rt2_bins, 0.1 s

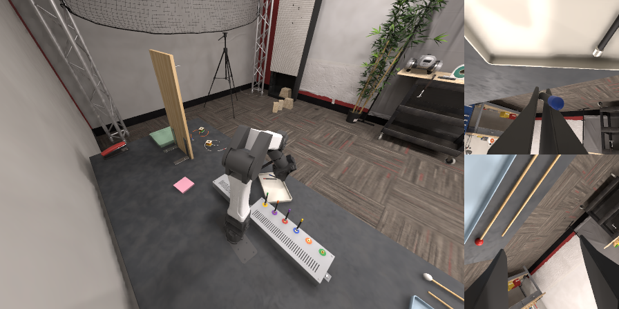R 363 -298 176, 74 4 -67, 37 81 46, 75. L 381 361 69, 43 -42 -80, 70 72 0, 8. Camera -112 70 656, 44 63 -64, 82 -57 0

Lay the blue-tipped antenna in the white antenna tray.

0 128 128 128 128 128 128 0 131 137 122 122 122 136 255
